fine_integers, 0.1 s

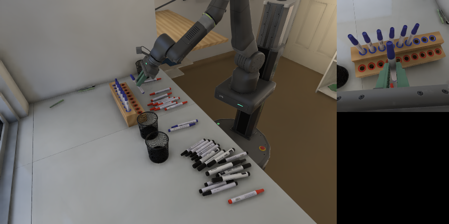R 614 -278 977, 52 -36 -78, -46 -88 11, 12. Base. Camera 1084 435 1503, -51 -56 -65, -71 70 -4
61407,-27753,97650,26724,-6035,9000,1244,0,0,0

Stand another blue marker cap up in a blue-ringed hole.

62433,-32132,98236,26111,-5461,11132,45,-7,2,-1
